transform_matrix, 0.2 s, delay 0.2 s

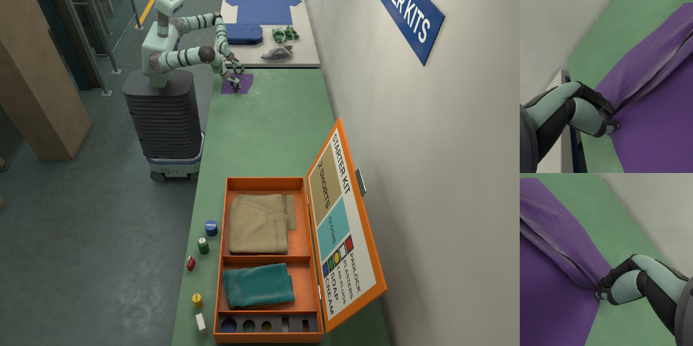R 503 -91 18, 0 0 -100, 100 -6 0, 0, tips 13 32 105, 18 42 105, 3 40 104. L 512 121 13, 0 0 -100, -100 4 0, 12, tips 12 -25 104, 18 -49 105, 3 -49 105. Base. Camera 655 -1917 1238, 0 67 -74, 100 0 0
right matrix: 0.062 0.998 0.001 0.503 0.998 -0.062 0.001 -0.091 0.001 0.001 -1.000 0.018; gripper: 0.000; thumb: 0.013 0.032 0.105; index: 0.018 0.042 0.105; middle: 0.003 0.040 0.104
left matrix: -0.044 -0.999 -0.005 0.512 -0.999 0.044 0.001 0.121 -0.001 0.005 -1.000 0.013; gripper: 0.012; thumb: 0.012 -0.025 0.104; index: 0.018 -0.049 0.105; middle: 0.003 -0.049 0.105
base: 0.000 0.000 0.000

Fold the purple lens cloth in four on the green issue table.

right matrix: 0.062 0.998 0.001 0.503 0.998 -0.062 0.001 -0.090 0.001 0.001 -1.000 0.018; thumb: 0.020 0.073 0.077; index: 0.014 0.014 0.087; middle: 0.004 0.027 0.096
left matrix: -0.044 -0.999 -0.003 0.513 -0.999 0.044 0.002 0.122 -0.001 0.003 -1.000 0.010; gripper: 0.000; thumb: 0.012 -0.033 0.104; index: 0.018 -0.041 0.105; middle: 0.003 -0.042 0.105
